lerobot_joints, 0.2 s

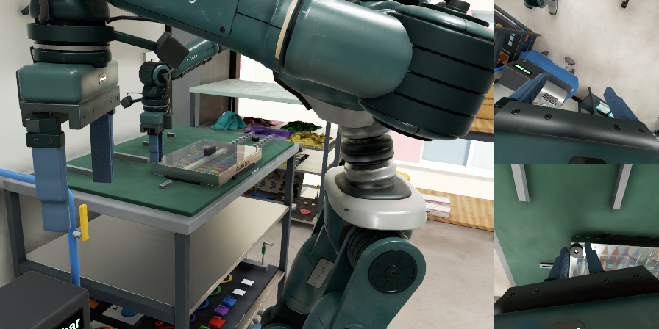R joints 87 53 -110 101 -96 69 55, 446 -263 902, 0 0 -100, -9 -100 0, 31. L joints 18 86 -3 105 90 -105 16, 360 478 1089, 0 0 -100, 0 100 0, 110. Torso joints 459. Base. Camera 203 885 1251, 1 -95 -30, -100 -2 4
{"right_j1.pos": 87.5, "right_j2.pos": 52.7, "right_j3.pos": -109.6, "right_j4.pos": 101.4, "right_j5.pos": -96.0, "right_j6.pos": 69.4, "right_j7.pos": 55.2, "right_grip.pos": 28, "left_j1.pos": 17.5, "left_j2.pos": 86.0, "left_j3.pos": -2.9, "left_j4.pos": 105.1, "left_j5.pos": 90.1, "left_j6.pos": -105.1, "left_j7.pos": 15.9, "left_grip.pos": 100, "t1.pos": 459.2, "forward.pos": 0.0, "left.pos": 0.0, "turn_left.pos": 0.0}

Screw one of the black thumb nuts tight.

{"right_j1.pos": 88.5, "right_j2.pos": 52.6, "right_j3.pos": -110.9, "right_j4.pos": 101.5, "right_j5.pos": -95.4, "right_j6.pos": 68.6, "right_j7.pos": 25.2, "right_grip.pos": 28, "left_j1.pos": 17.7, "left_j2.pos": 85.9, "left_j3.pos": -3.0, "left_j4.pos": 105.1, "left_j5.pos": 90.1, "left_j6.pos": -105.3, "left_j7.pos": 15.9, "left_grip.pos": 100, "t1.pos": 458.8, "forward.pos": 0.0, "left.pos": 0.0, "turn_left.pos": 0.0}
